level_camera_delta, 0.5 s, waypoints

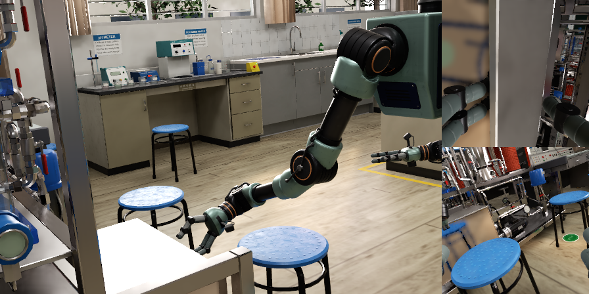R 575 494 1806, -100 7 5, 6 23 97, 126, tips 0 -75 146, 12 74 147, -12 74 147. L -145 579 1322, -76 36 -53, -30 -93 -21, 55, tips 0 36 145, 12 -36 147, -12 -36 147. Camera 1180, -2 22 98, 100 7 0

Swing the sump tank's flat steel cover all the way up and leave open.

R499500500500500500500 L493459494502500497492t500500500i500504499m500504499
